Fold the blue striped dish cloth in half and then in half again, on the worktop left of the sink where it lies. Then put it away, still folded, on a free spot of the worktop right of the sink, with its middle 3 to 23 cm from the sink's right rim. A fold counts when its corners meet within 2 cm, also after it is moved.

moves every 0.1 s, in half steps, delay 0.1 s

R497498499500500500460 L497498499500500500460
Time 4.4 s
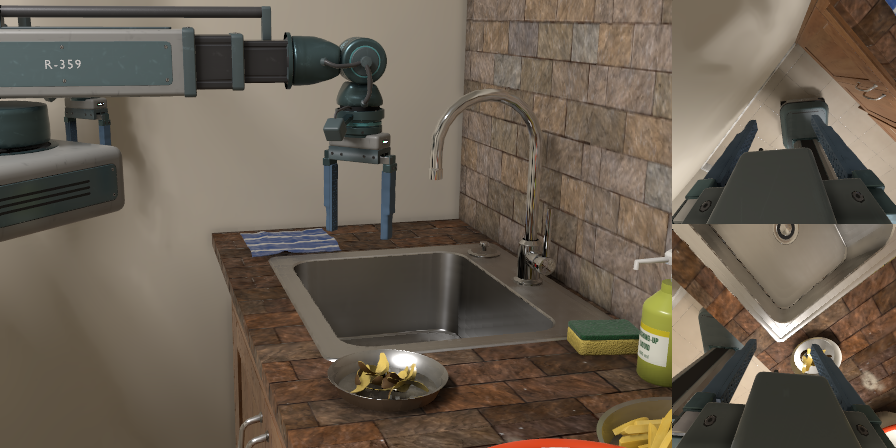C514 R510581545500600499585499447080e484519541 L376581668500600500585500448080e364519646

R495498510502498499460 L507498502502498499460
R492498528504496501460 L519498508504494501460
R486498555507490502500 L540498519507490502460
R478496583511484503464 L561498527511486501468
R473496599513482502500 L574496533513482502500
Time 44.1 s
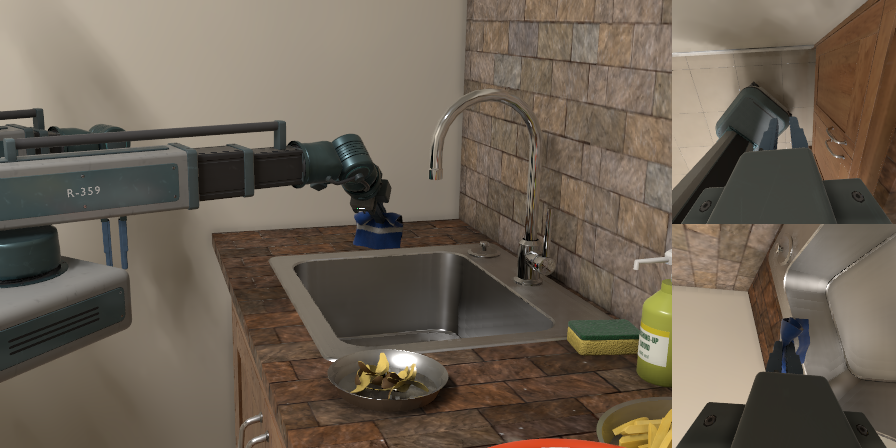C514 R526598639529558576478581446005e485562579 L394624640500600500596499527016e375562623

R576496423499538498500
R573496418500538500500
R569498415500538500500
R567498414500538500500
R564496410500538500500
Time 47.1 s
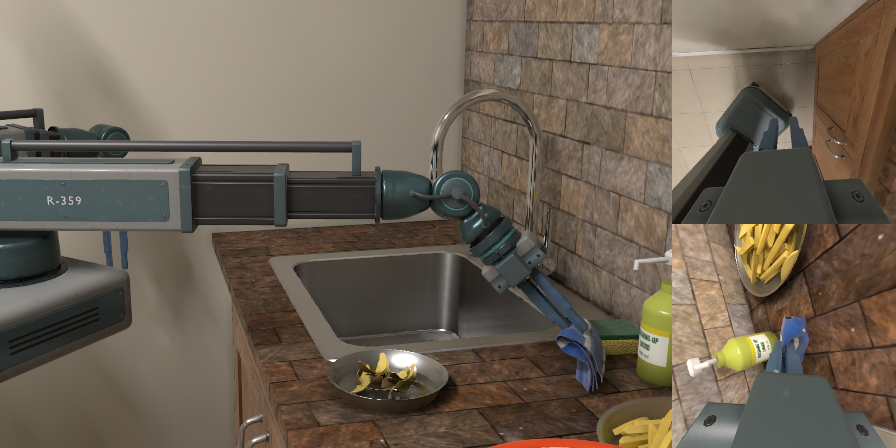C514 R583606510568570479432571520005e514562523 L394624640500600500596499527016e375562623

R475520508505500515500
R461526510507500521500
R448526515507500521500
R438526518507500523500
R442526516507500523500
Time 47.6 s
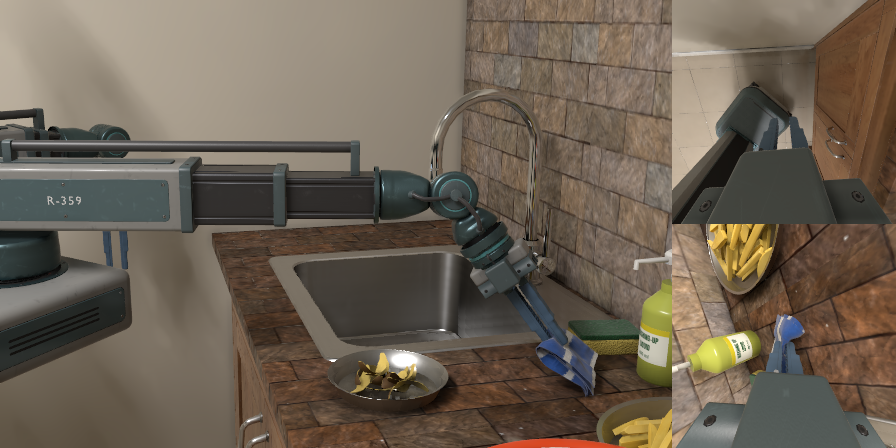C514 R575612512557580483423560523005e513562524 L394624640500600500596499527016e375562623

R454524515508500525500
R462524512508500525500
R464520512508500525500
R465518509508502525500
R469514508507500523500
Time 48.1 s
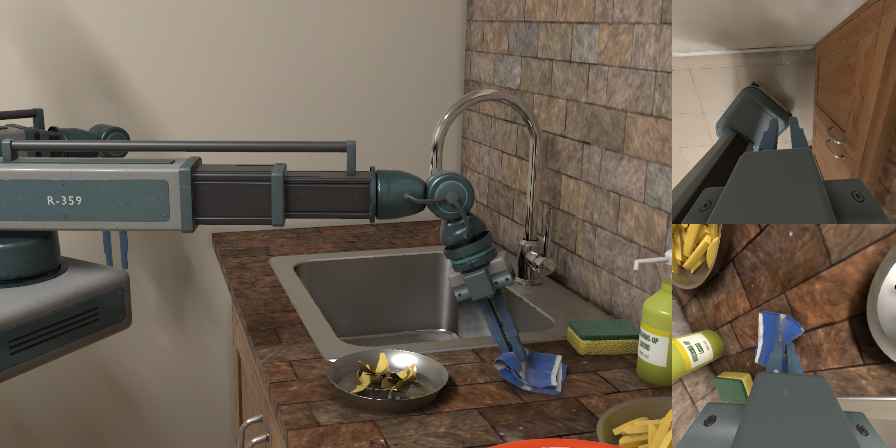C514 R563619516538592489412540526005e513562524 L394624640500600500596499527016e375562623

R473508507505500517500
R475504506504500511500
hold
R494498502501500504500
hold
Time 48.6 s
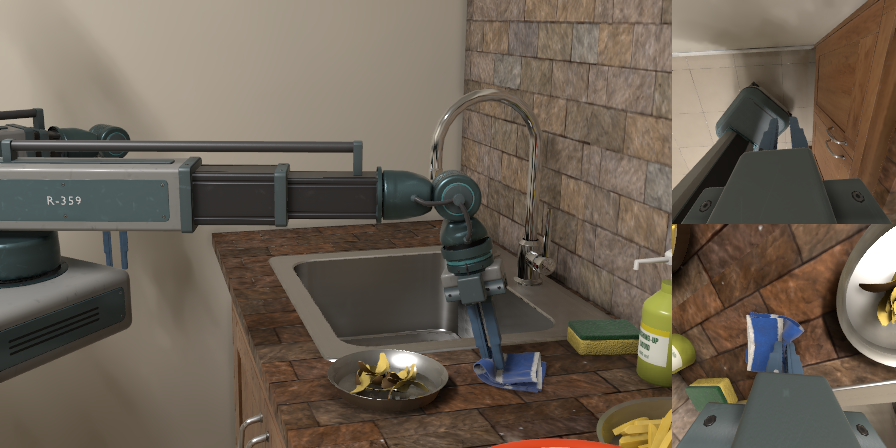C514 R556622518525596492408526528005e515562523 L394624640500600500596499527016e375562623

hold
hold
hold
R498496501499500498539
hold
R497496499500500500500
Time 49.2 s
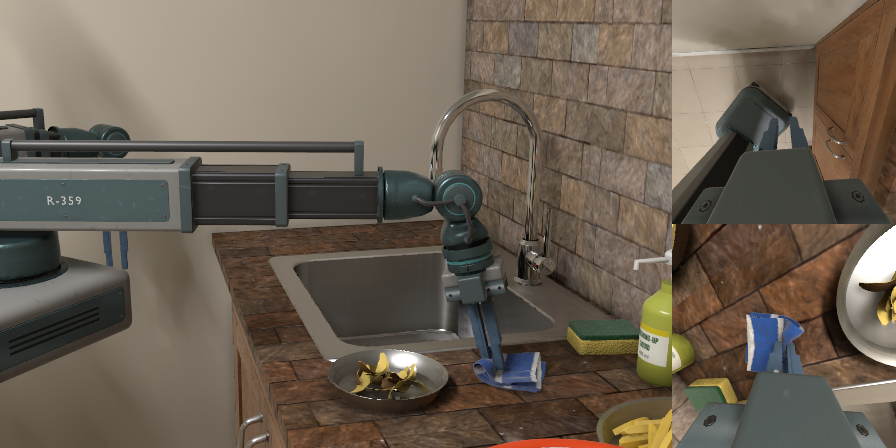C514 R556622518525597492408526528005e515562523 L394624640500600500596499527016e375562623

R497496499
hold
hold
hold
hold
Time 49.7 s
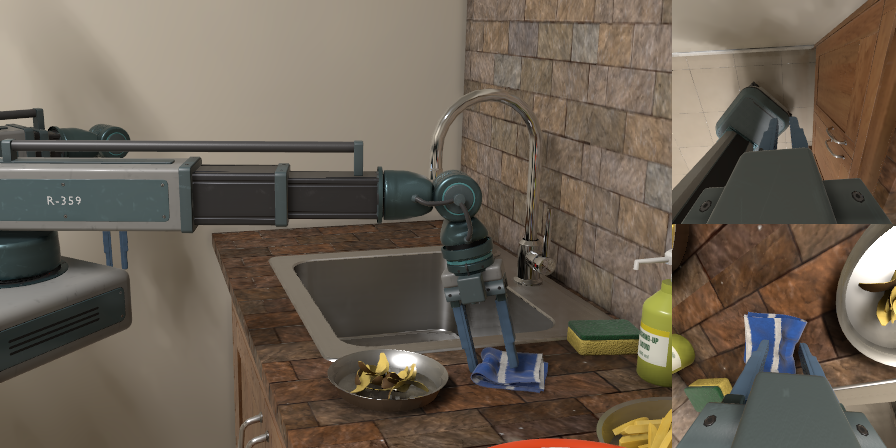C514 R556622518525597492408526528044e515562523 L394624640500600500596499527016e375562623

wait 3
R494496502499500498500
R489494504
R482494504499500496500
R480492504498500494500
R486492502498500494500
hold
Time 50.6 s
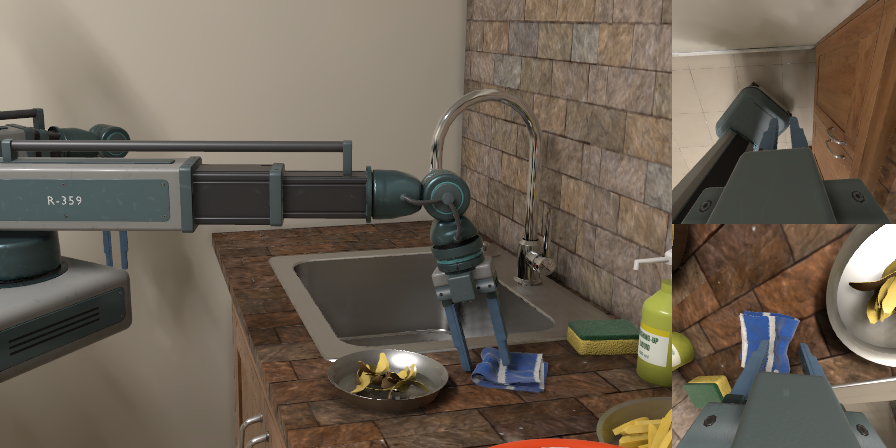C514 R553622519527596492408529528044e510562524 L394624640500600500596499527016e375562623

hold
R498494501499500496500
R496488501496500489500
R494478500493500479500
R492470501491500471500
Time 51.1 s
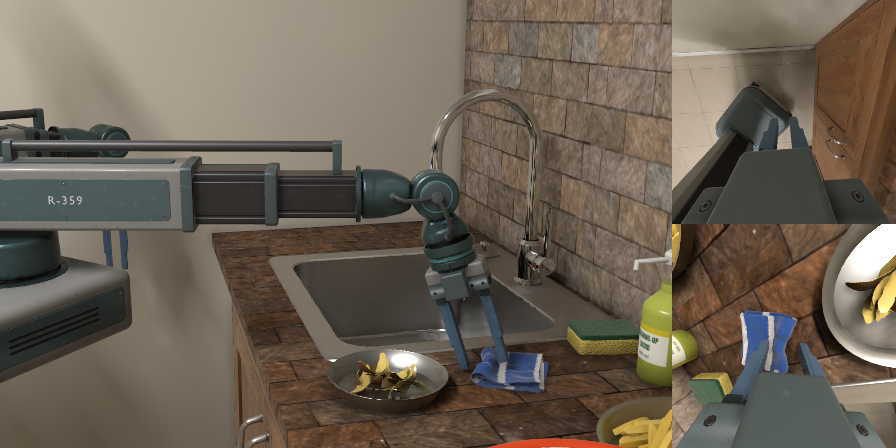C514 R553621519532594490410534527044e507562525 L394624640500600500596499527016e375562623

R489462504492500467500
R487456504491500465500
R482452504489500466500
R478448505489500466500
R477446505489500466500
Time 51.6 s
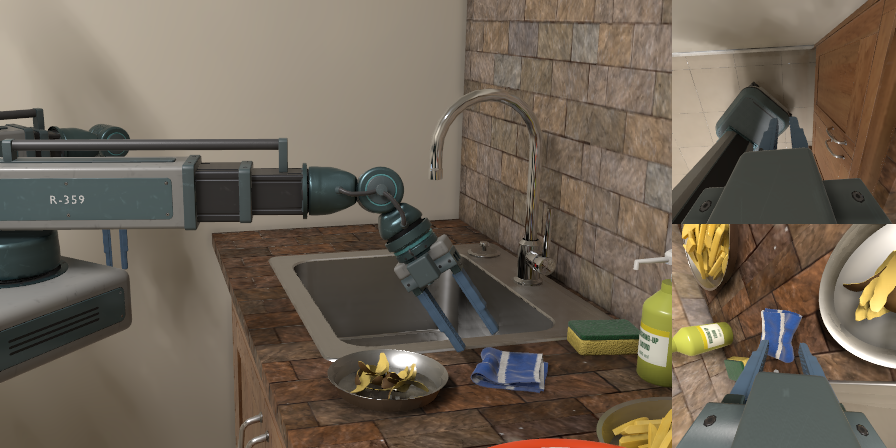C514 R550611520559579482424561523044e488562530 L394624640500600500596499527016e375562623

R477444505490500468500
R478454505492500475500
R484468503497500484500
R492482502499500492500
hold
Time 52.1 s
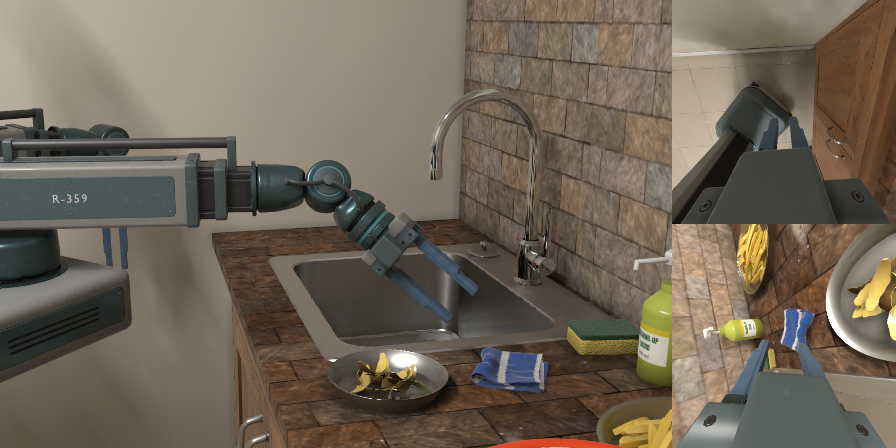C514 R545600521576560477442580517044e472562533 L394624640500600500596499527016e375562623

hold
hold
hold
hold
hold
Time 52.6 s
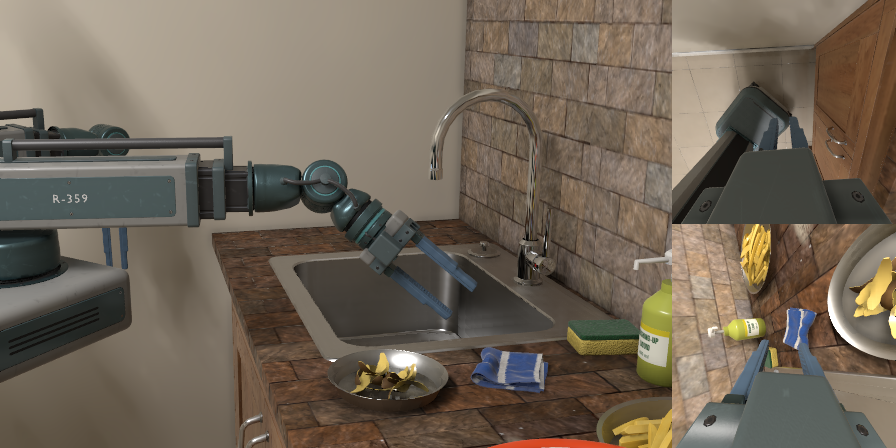C514 R545599521577560477443580517044e471562533 L394624640500600500596499527016e375562623

hold
hold
hold
hold
hold
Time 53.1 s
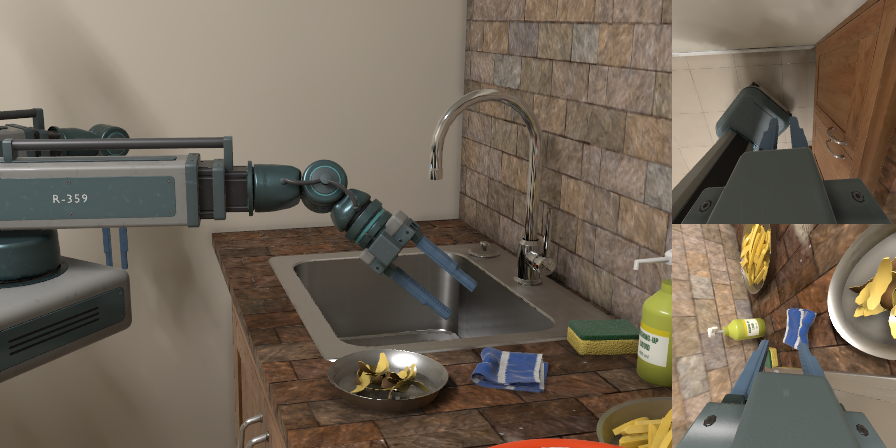C514 R545599521577560477443580517044e471562533 L394624640500600500596499527016e375562623

done
